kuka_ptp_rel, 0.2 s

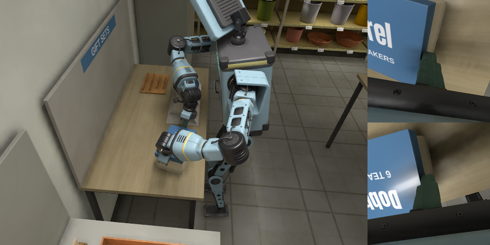R joints 105 -15 -112 101 -100 66 138, 269 151 126, 17 9 -98, -30 -94 -14, 0. L joints 102 81 -115 112 102 -60 3, 348 377 117, 0 -35 -94, 35 88 -33, 0. Torso joints 511. Base. Camera 273 1261 1162, 0 -74 -67, -100 -2 2

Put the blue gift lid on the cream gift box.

R: PTP_REL {A1 -0.86, A2 0.09, A3 -0.33, A4 -0.45, A5 0.23, A6 -0.47, A7 -0.57}
L: PTP_REL {A1 -1.09, A2 -0.63, A3 -0.29, A4 -0.89, A5 0.83, A6 0.62, A7 -0.91}
